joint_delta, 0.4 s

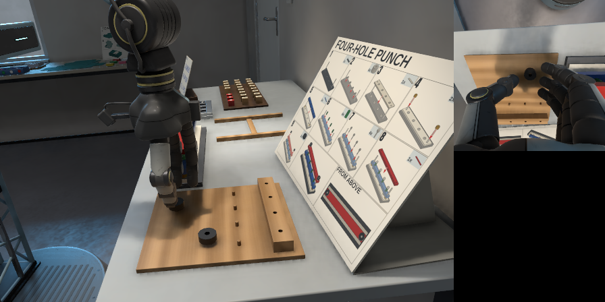R joints 28 49 4 109 -8 23 -107, 627 -260 61, 0 0 -100, 0 100 0, 40, tips 0 -33 176, 30 31 178, 0 31 178, -30 31 178. Torso joints 590. Base. Camera 768 -801 360, -7 91 -40, 100 4 -8

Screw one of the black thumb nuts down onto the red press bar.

R498508499499499492503499t500500500i500500500m500500500r500500500 B500500500
